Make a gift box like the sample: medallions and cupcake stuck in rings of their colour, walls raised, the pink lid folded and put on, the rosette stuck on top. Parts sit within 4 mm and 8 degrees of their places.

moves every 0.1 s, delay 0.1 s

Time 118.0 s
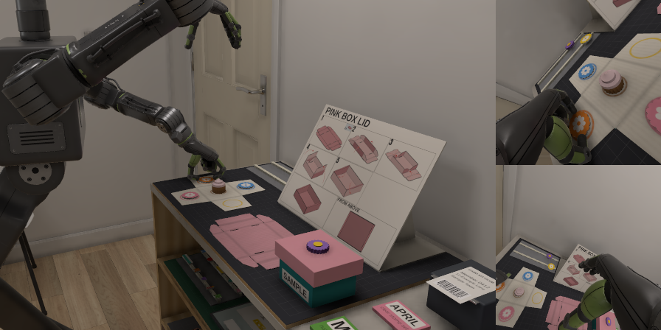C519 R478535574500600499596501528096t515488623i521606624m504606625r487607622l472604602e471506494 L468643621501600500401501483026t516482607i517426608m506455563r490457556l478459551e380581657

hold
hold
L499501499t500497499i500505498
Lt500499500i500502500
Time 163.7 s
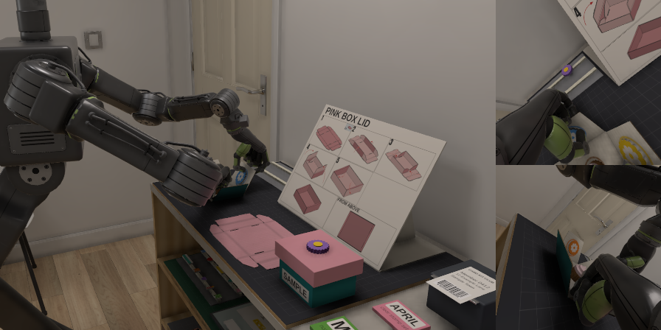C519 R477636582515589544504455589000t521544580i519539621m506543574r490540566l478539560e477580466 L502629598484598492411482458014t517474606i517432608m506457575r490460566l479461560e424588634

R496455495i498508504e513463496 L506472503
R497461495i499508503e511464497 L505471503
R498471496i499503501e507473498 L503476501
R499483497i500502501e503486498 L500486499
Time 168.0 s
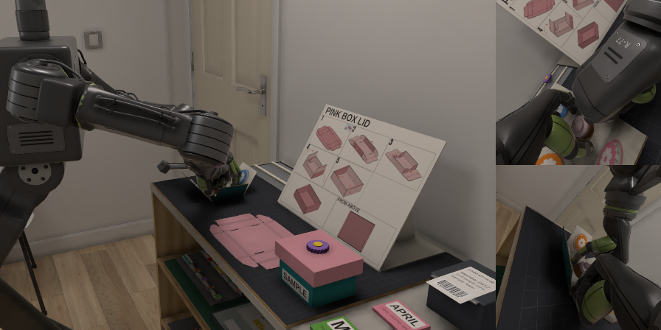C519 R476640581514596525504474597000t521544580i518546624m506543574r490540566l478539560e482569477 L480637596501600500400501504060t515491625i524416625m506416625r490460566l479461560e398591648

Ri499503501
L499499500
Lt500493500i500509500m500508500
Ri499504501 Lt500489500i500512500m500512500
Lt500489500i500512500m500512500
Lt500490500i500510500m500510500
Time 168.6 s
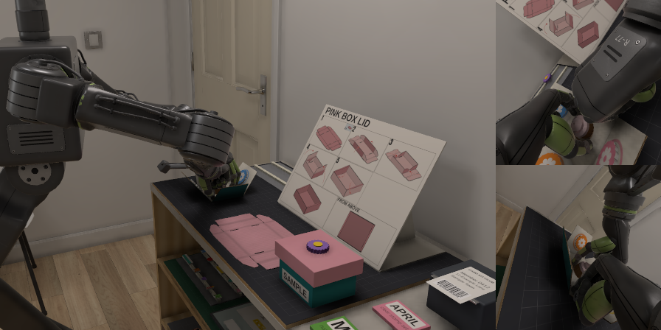C519 R475640581514596525504475597000t521544580i517546624m506543574r490540566l478539560e482569477 L480637596501600500400501504044t515484625i524425625m506425625r490460566l479461560e398591648

Lt500495500i500504500m500505500
Ri499505502 Lt500501499m500501499
Lt500497499m500502499l500500499
Lt500494499i500502500m500503499r500500497l500500498
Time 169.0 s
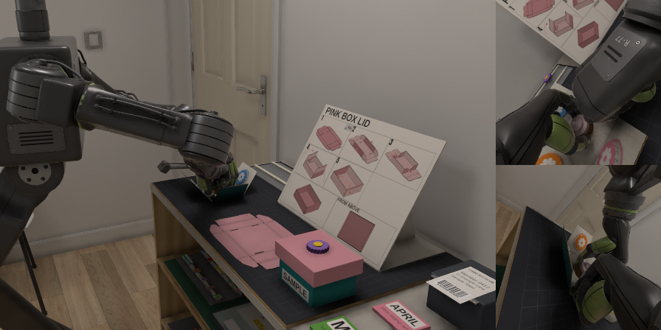C519 R475640581514596525504475597000t521544580i517547624m506543574r490540566l478539560e482569477 L480637596501600500400501504035t515480624i524430625m506429625r490460566l479461559e398591648

Ri499505502 Ll501500497
Ri499504501 Lt500493499i500503499m500505499r500500497
Ri499505501 Lt501493499i499504499m500506499r500500497l501499497
Ri499506502
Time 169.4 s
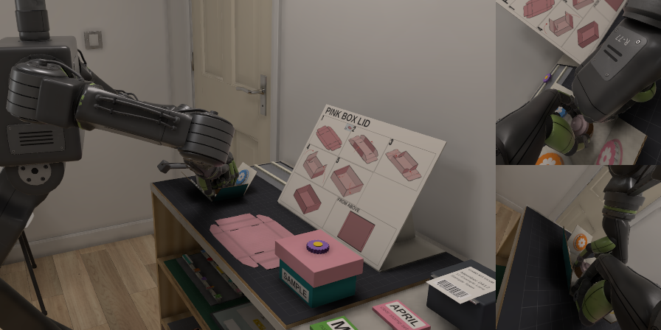C519 R475640581514596525504475597000t521544580i517546624m506543574r490540566l478539560e482569477 L480637596501600500400501504032t515478624i524431625m506431625r490460562l479461556e398591648

Lr500500497l500500498
Lr500499497l500499498
Ri499507502 L500497500
L500495500
L500494500t500493499i500502500r500499499l500499499
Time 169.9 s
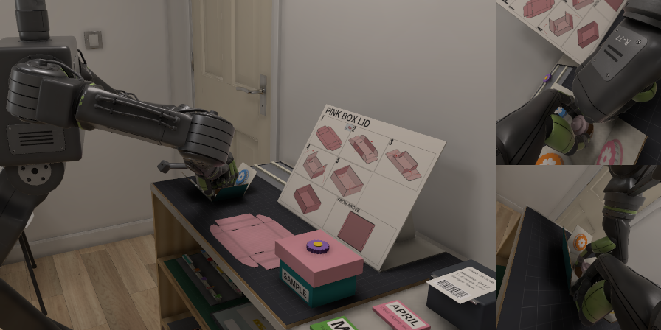C519 R475640580514596525504475597000t521544580i517547624m506543574r490540566l478539560e482569477 L480637596501600500400501504030t516478624i523432625m506432625r490459559l479460553e398591648

L499495500
hold
R500502499e501497503
R499492499i499507502 L500499499e502497501
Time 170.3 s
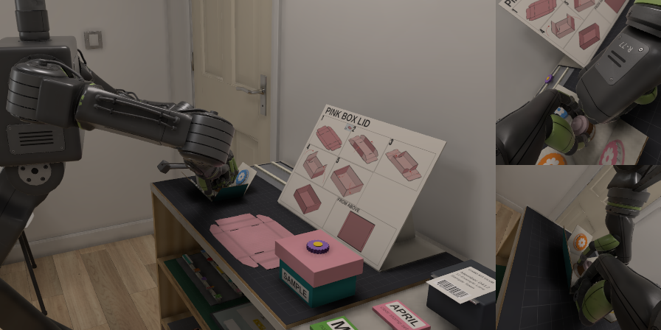C519 R475640580514596525504475597000t521544580i517547624m506543574r490540566l478539560e482568477 L480635596501600500400501504030t516477624i523432625m506432625r490458558l478459552e398591648

R499479499
R498463497i500499500 Lt499493499i500503500m500505499r500499499
R496454494i500496499
R496452491
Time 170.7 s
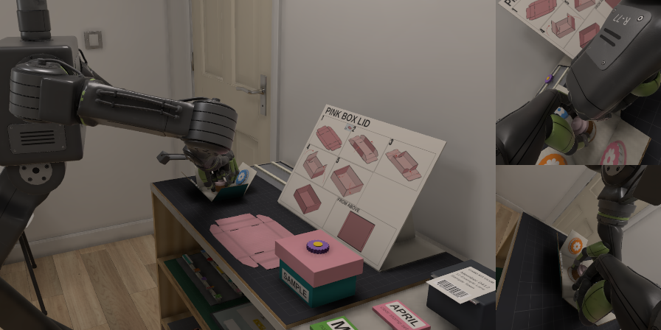C519 R475630580514596524504475597000t521544580i517551626m506543574r490540566l478539560e484557475 L481635596501600500400501504029t515476624i524433625m506432626r490458558l478459552e399590649

R498455487e501457488 Le501500500
R503461478i500499500e498457479 Lt500494499i500502499
R506467472 Lt500495499r500500501
R506475473 Lt500496499i500501499m500503498l500501501
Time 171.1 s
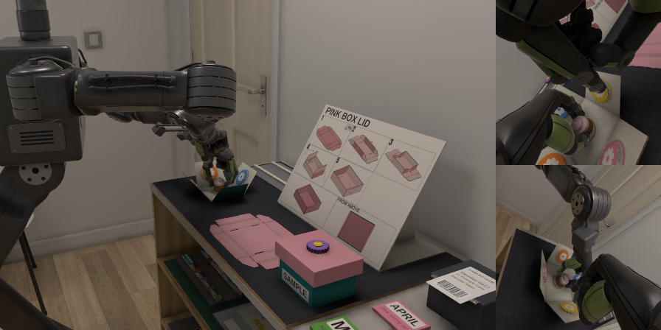C519 R476611572515596524504475597000t521544580i517548625m506543574r490540566l478539560e484540467 L481635596501600500400501504028t515476624i524433625m506433626r490458557l478459552e399589649

R503484480 Li500501500m500504499r500501502
R501491490 Lt500494499
L499499500t500493499i500502500m500504499
Lt501492498i500503499m499505498r500499499l501499500
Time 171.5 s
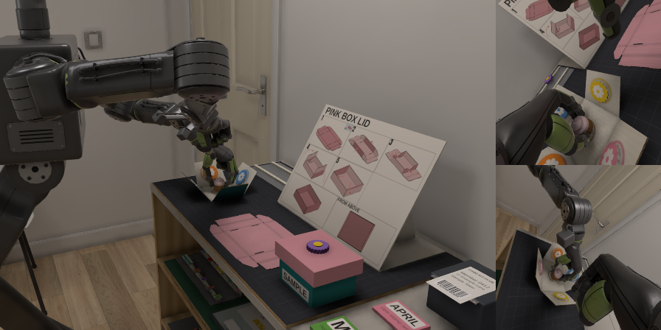C519 R478606566514596524504475597000t521544580i517548625m506543574r490540566l478539560e482535461 L481635596501600500400501504029t515476624i524433625m507433626r490459559l478460553e398589648

Ll501499499
Lt500493499
hold
L499500501
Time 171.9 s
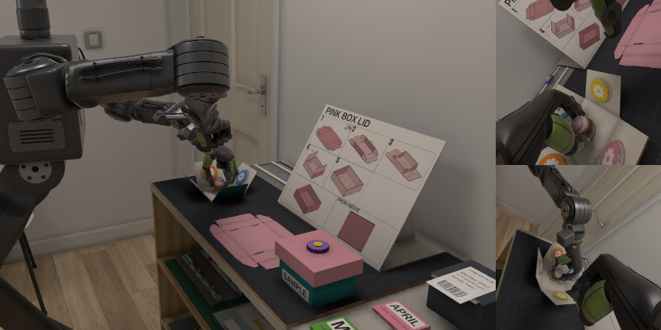C519 R478606566514596524504476597000t521544580i517548625m506543574r490540566l478539560e482535462 L481635596501600500400501504028t515476624i524434625m506433625r490458558l479459553e398589649

L498501503
L498502503
L499503501
L499503500
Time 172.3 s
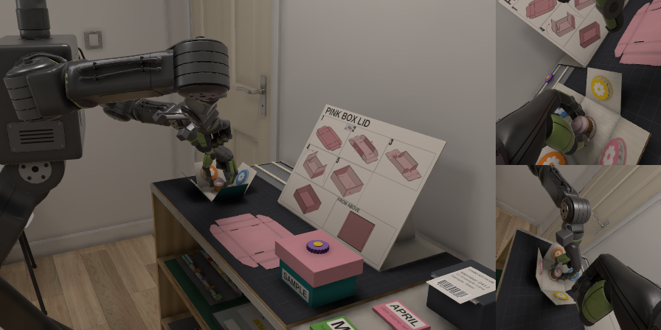C519 R478606566514596524504476597000t521544580i517548625m506543574r490540566l478539560e482535462 L480636597501600500400501504027t515476624i524434625m506433625r490458558l479459552e397589649

L499503499
L500502499
L499502499
L499502499
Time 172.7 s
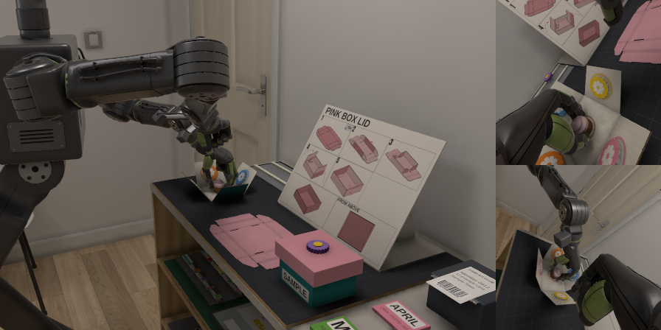C519 R477606566514596524504476597000t521544580i517548625m506543574r490540566l478539560e482535462 L480637597501600500400501504027t515476624i524434625m506434625r490458558l479459552e397590649

hold
hold
L499499499
L499497499
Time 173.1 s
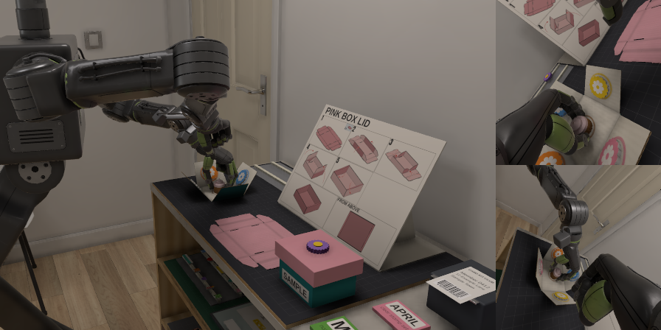C519 R478606566514596524504476597000t521544580i517548625m506543574r490540566l478539560e482535462 L480638597501600500400501504027t515476624i524434625m506434625r490458558l479459552e397590649

L499495499t501492498i499502500m501504499r499500499
L500494499
L500495500
hold
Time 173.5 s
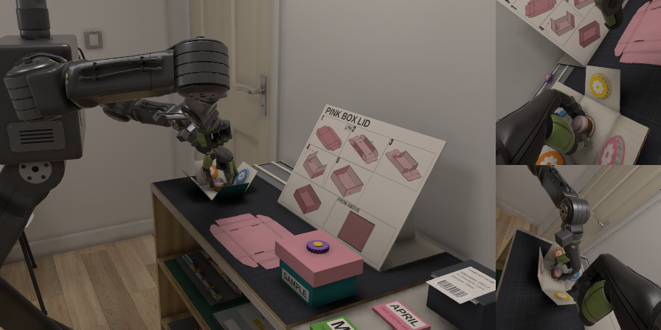C519 R478606566514596524504476597000t521544580i517548625m506543574r490540566l478539560e482535462 L480636597501600500400501504027t515475624i524434625m507433625r490458558l479459552e397589649

hold
L499499499t500494499
hold
L499501499
L499503499
L499504499
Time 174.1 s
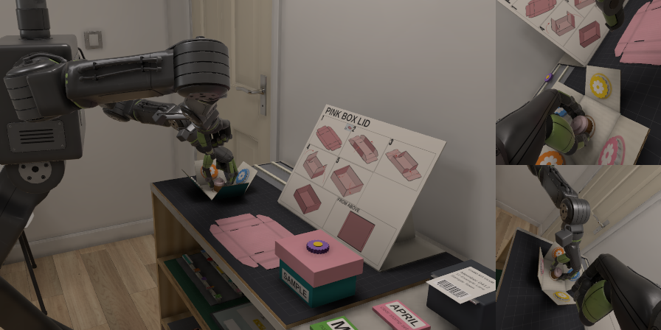C519 R478606566514596524504476597000t521544580i517548625m506543574r490540566l478539560e482535462 L480637597501600500400501504027t515476624i524434625m507433625r490458558l479459552e397590649

L499503499
Li500502500r500500501
Ll500500501
hold
hold
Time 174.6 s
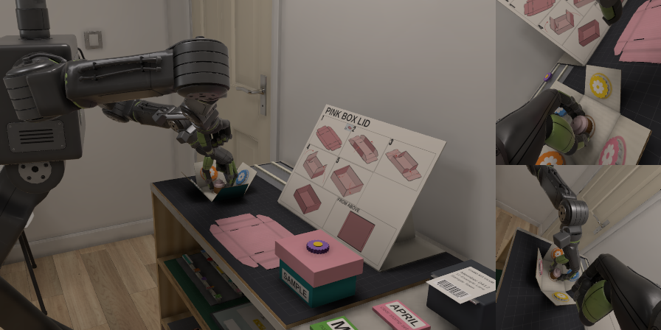C519 R478606566514596524504476597000t521544580i517548625m506543574r490540566l478539560e482535462 L480638597501600500400501504028t515476624i524434626m507433625r490458559l478459553e397590649

Lt500497500i500501500m500502500
L499499499t500499500i499500500m500500501l500500499
L499498499t500502500i500498500m500498500
L499496499t500504500i500495500m500496500
L499487500t500510500i500487500m500489499r500501501l500500501
L500476500t500516500i500483500m500483500r500502503l501502503
L500464499t500511500m500487500r500502504l501501503
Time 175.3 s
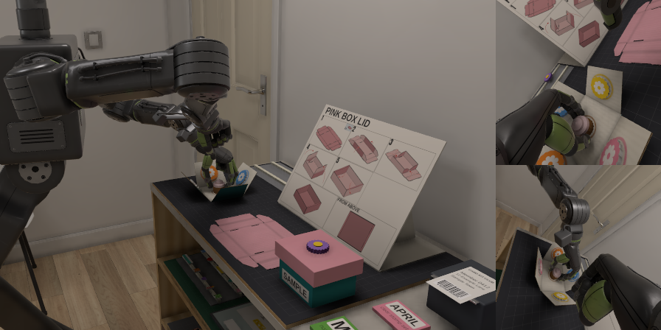C519 R478606566514596524504476597000t521544580i517548625m506543574r490540566l478539560e482535462 L480634597501600500400501504042t515483625i524425626m507426625r490458559l478459553e398588649

L499456499l501502503
L499460499i500498500r500501503l501501503
L499471499r500500502
L499484499t500499500r500500502
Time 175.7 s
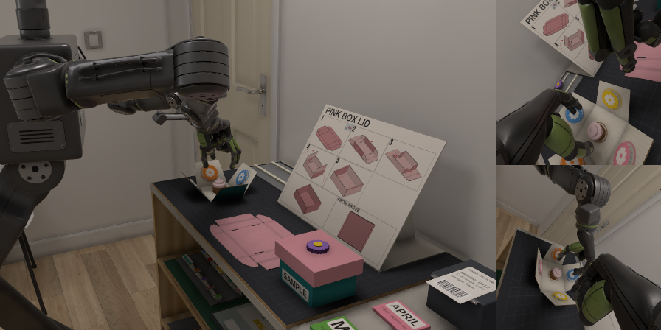C519 R478606566514596524504476597000t521544580i517548625m506543574r490540566l478539560e482535462 L480618597501600500400501504061t515492625i524415626m507416625r490460563l479461557e401583651

Lr500500502l500500502
Lr500500502
hold
hold
Lt516493501i500491499m500496501r500500501
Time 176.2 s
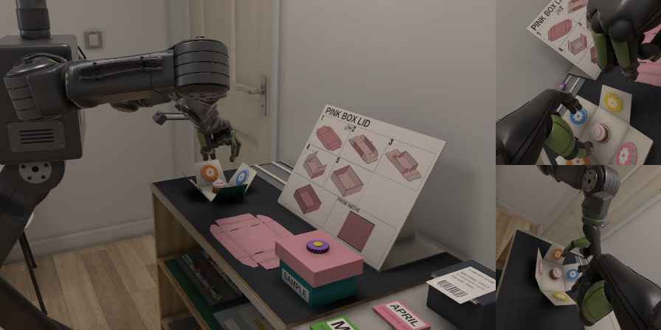C519 R478606566514596524504476597000t521544580i517548625m506543574r490540566l478539560e482535462 L480615597501600500400501504060t515491625i524415626m507416625r490460566l479461559e402583651

Lt543470494i502470493m499483502r500500517l500501504
Lt554446477i502456483m499457495r497473548l497492529
Lt538429460i502457477m498442481r492421547l487458545
Lt503431454i501475483r493401517l479426528
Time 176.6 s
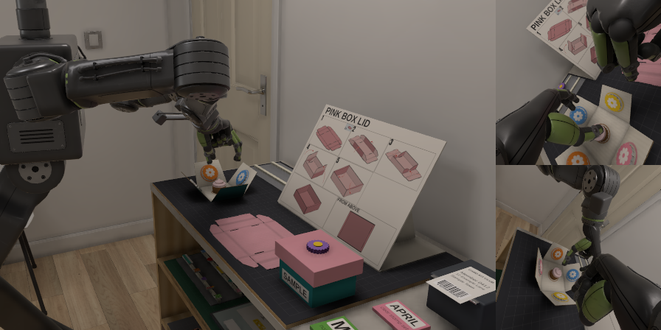C519 R478606566514596524504476597000t521544580i517548625m506543574r490540566l478539560e482535462 L480616597501600500400501504057t565455614i526380616m506386626r489452601l480460577e402583651

Lt484453468i500489491r496423488l482425499
Lt485478484i500494495m499491492l493462490
Lt494498500i497507507m499502502r500490491l500488492
Lt497515511i491537523m499536517r500518511l501506504
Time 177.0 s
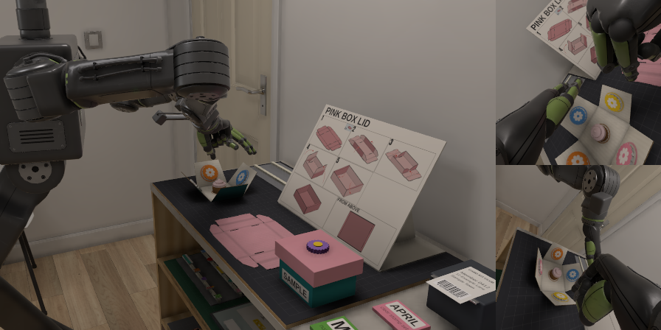C519 R478606566514596524504476597000t521544580i517548625m506543574r490540566l478539560e482535462 L480616597501600500400501504027t559398574i526361601m504351606r483360603l459385593e402583651

Lt490529515i491570526m500587507r504571513l506536511
Lt477541509i495578514m502596471r507597481l515570493
Lt469543496i500559500m502566453r507577454l516567466
Lt476531493i501528496r504533452l507540457
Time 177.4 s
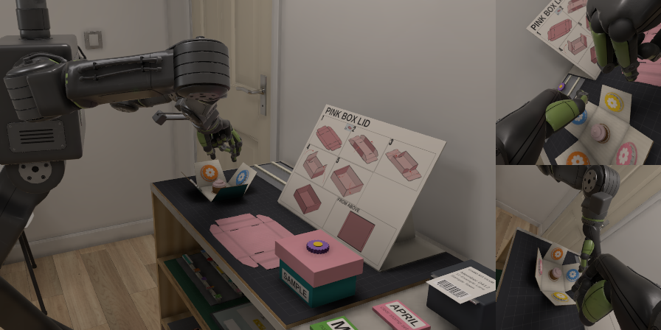C519 R478606566514596524504476597000t521544580i517548625m506543574r490540566l478539560e482535462 L480616597501600500400501504000t542430589i517435628m505446602r488445604l473438599e402583651

Lt485518493i500509498l504511474
Lm501501494r500500492l504500493
Li499500500l501499496
Rt500500508i499508502 Lt498501499i500501500r500500498
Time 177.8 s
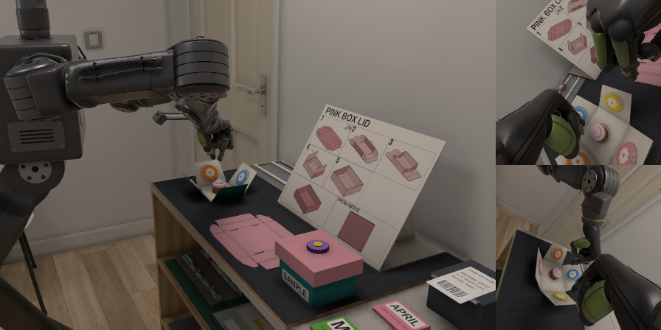C519 R478606566514596524504476597000t521544580i517548625m506543574r490540566l478539560e482535462 L480616597501600500400501504000t522455581i517451625m506457576r490460567l477462563e402583651

Rt498492529i498527504 Lm500500499
Rt496468542i498544502
Rt495449534i499547497l501500500
Rt496454516i500534495
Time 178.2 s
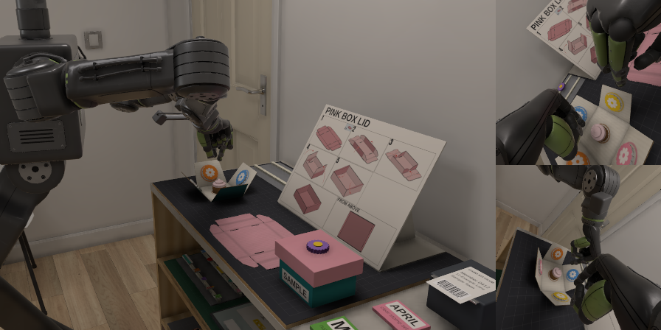C519 R478606566514596524504476597019t518528616i515581629m506543574r490540566l478539560e482535462 L480616597501600500400501504000t521455580i517452625m506457575r490460566l477461559e402583651

Rt498471501
Rt499488498
Rt499494499
hold
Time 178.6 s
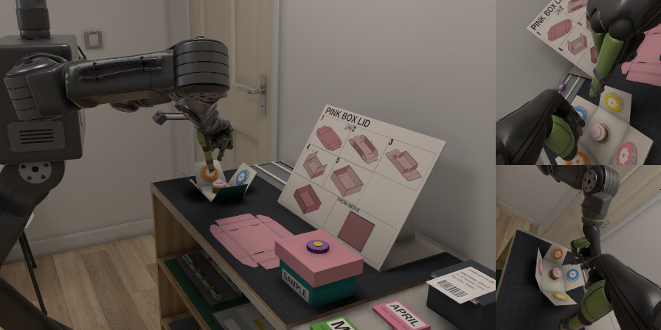C519 R478606566514596524504476597070t515490623i515606624m506543574r490540566l478539560e482535462 L480616597501600500400501504000t521455580i517452625m506457575r490460566l477461559e402583651

Rt500503501i500497501
R500502493500503501500t500516501i500488502 L503500494499502499500
R502507485500507502500t500511502 L507502486499504498500
R505514472499514503500t500511499i500487498 L515505473498506495500
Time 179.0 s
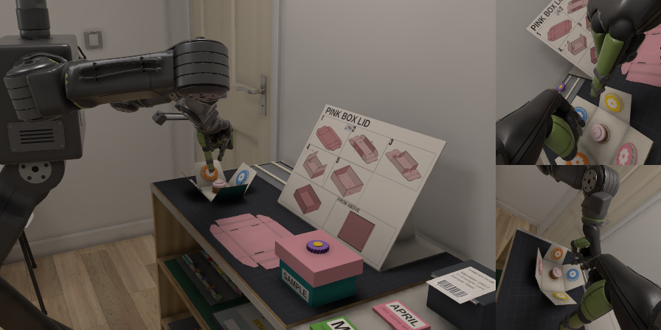C519 R478607564514596523507476597059t515497625i515598625m506543574r490540566l479539560e481537459 L481616595502600499400502506000t521455580i517452625m506457575r490460566l477461559e403584650

R508521460499521504500t500509493i500489491 L523507460496509492500
R509525451499526505500t500511488i500487485e485532461 L527509452495511491500e523518478
R510527448498528505500t501512484i501489485 L529510449495512490500e524518475
R510528447498528506500t501510487i501490490 L530510449494512489500e522518472
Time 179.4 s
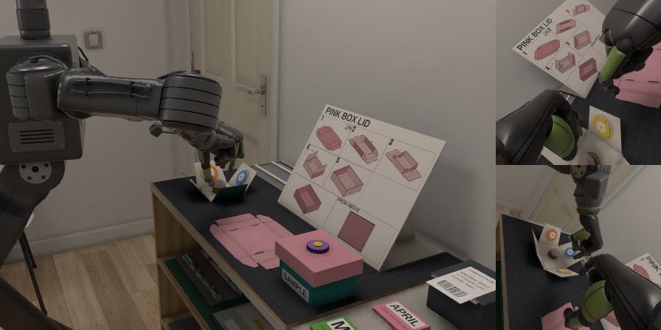C519 R482616546514598517540479589037t515510616i515581614m506543574r490540566l479539560e476551442 L492620578512599492403513520000t521455580i517452625m506457575r490460566l477461559e413591641

R511527448498528506500t501511493i501494498 L530510449494512489500e520516470
R510528449497528506500t500506498i500496500m500500499r500500499l500501498 L530511449494512489500e520514468
R510528451497527506500t501505499i501496499m500501500r500500499l500501500 L530511449494512489500e520511467
R508528460498522504500i501496499r500500501 L529512451494512489500
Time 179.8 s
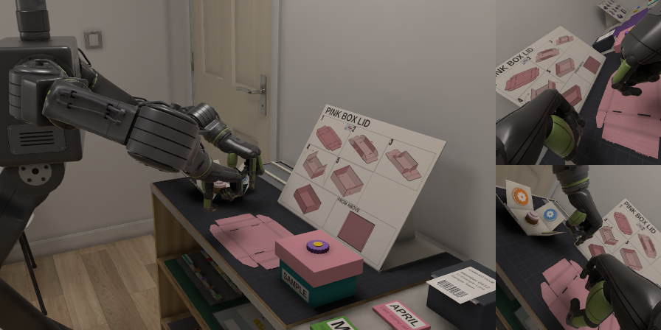C519 R487629523510599508575487565022t516521607i516573609m506543574r490540566l478539559e466558430 L506625555525595481411530535000t521455580i517452625m506457575r490460566l477461559e422597627

R505526472499517503500r500500501 L528513453494512489500
R502521485499511502500i500499500 L523516463495510491500
R501514495499505501500t500502499i501495498m500499499r500500499l501500499 L516519475496507493500
R499507500t500499500i499500500m500499500l501500500 L508518488497504495500
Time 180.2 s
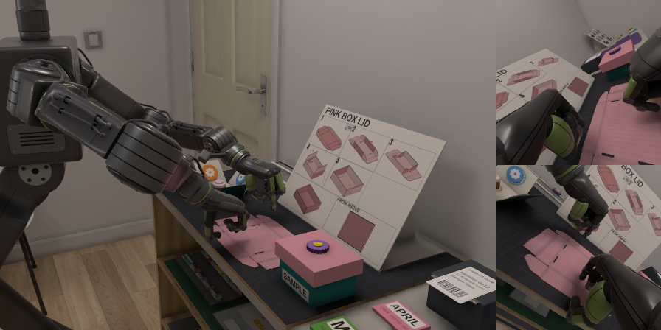C519 R489640512507600505588492547018t517524606i517569607m506544574r490540566l478539560e464563428 L519633535534589469424545547000t521455580i517452625m506457575r490460566l477461559e429599615

Rt500500501i500501500 L502514497
R498499502 L499507500
Ri500501500
hold
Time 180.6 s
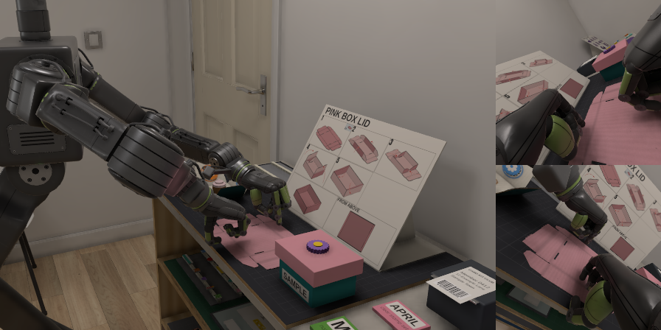C519 R489641513507600504588492547018t517524607i517570607m506543574r490540566l479539560e464563428 L520637534535588467425547547000t521455580i517452625m506457575r490460566l477461559e429600613

L499499501
R499499500
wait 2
R499499502 L498499502
hold
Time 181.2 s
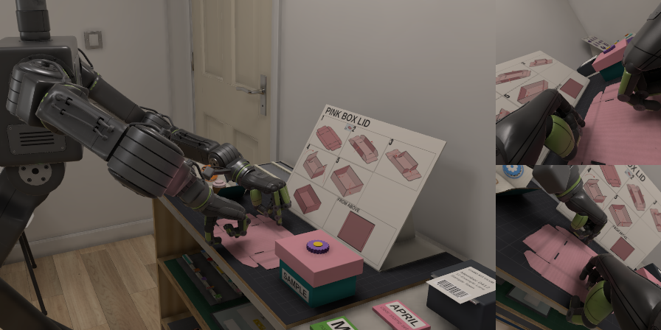C519 R489641513507600504588492547018t517524607i517570607m506543574r490540566l479539560e464563428 L520637534535588468425547547000t521455580i517452625m506457575r490460566l477461559e429600613

hold
hold
R498504500 L499504500
R498509500 L499510500
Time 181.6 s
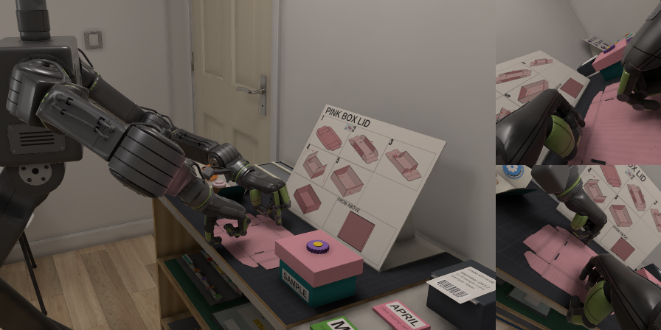C519 R489642513507600504588492547018t517524607i517570607m506543574r490540566l479539560e464564428 L520638534535588467425547547000t521455580i517452625m506457575r490460566l477461559e429600613

R499509500 L498512500
R501505501 L499509501
R503501503 L498507501i500501500
R506500504
